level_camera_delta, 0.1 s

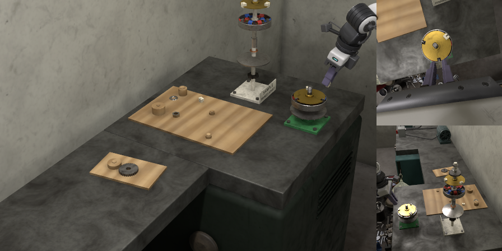R 389 831 1586, -28 94 21, 60 -1 80, 15. Base. Camera 1856, -2 52 85, 100 3 0

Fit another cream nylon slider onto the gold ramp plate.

R498502500500500499494 B502501500
